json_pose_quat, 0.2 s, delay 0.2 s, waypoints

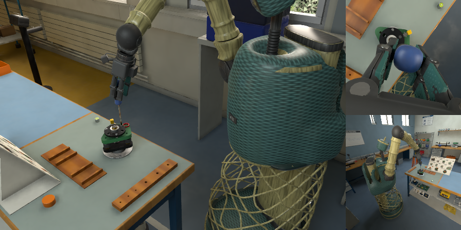R 632 -119 259, 22 -20 -95, -66 -75 0, 30. Base. Camera 791 950 805, -28 -80 -53, -94 35 -3
{"arm": {"position": [0.632, -0.119, 0.259], "rotation": [0.054, 0.924, -0.351, 0.141], "gripper": 0.030}, "base": [0.000, 0.000, 0.000]}

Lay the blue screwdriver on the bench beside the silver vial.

{"arm": {"position": [0.631, -0.121, 0.267], "rotation": [0.048, 0.929, -0.338, 0.141], "gripper": 0.000}}
